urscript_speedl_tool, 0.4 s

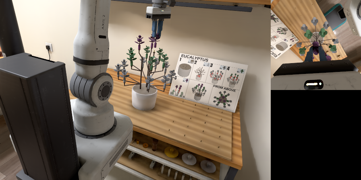R 112 172 894, 1 100 0, -84 0 -54, 19. Base. Camera 1466, 3 48 88, 100 -5 0

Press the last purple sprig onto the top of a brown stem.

speedl(in_tool([0.001, 0.007, 0.007, 0.00, 0.00, -0.03]), a=5)
rq_move(255)
set_base([0.000, 0.000, 0.000])
